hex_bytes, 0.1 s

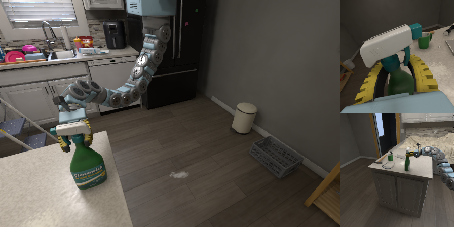R -282 372 375, 41 26 -87, -90 0 -43, 43. Camera 568, 1 55 83, 100 -1 0

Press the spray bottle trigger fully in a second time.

80080080080D804802A09
